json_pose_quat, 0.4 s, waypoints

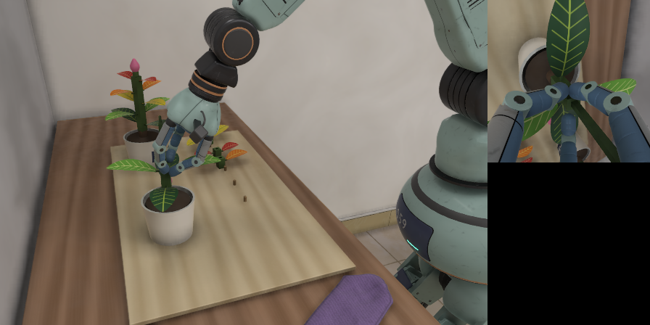R 565 32 169, 45 -3 -89, 80 -43 41, 20, tips 0 -9 147, 7 4 147, -32 18 147. Base. Camera 496 677 499, -9 -89 -45, -100 10 0
{"arm": {"position": [0.565, 0.032, 0.169], "rotation": [0.132, 0.826, 0.515, 0.188], "gripper": 0.020, "thumb": [0.000, -0.009, 0.147], "index": [0.007, 0.004, 0.147], "middle": [-0.032, 0.018, 0.147]}, "base": [0.000, 0.000, 0.000]}

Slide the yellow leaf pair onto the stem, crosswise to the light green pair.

{"arm": {"position": [0.529, -0.021, 0.190], "rotation": [0.119, 0.801, 0.556, 0.189], "thumb": [0.000, -0.008, 0.147], "middle": [-0.033, 0.019, 0.147]}}
